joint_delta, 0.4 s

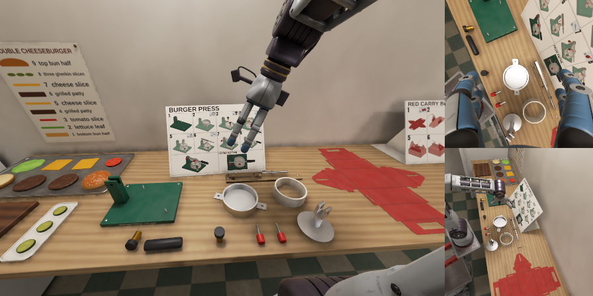R joints 19 -13 117 20 70 13, 664 -38 267, 22 27 -94, 78 -62 0, 126, tips 18 -74 147, 18 74 147, -18 74 147, -18 -74 147. Torso joints 333. Base. Head -21 31. Camera 321 158 448, 80 -31 -51, -36 -93 0

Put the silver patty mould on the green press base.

R506487508500507496500t500500500i500500500m500500500r500500500 T458
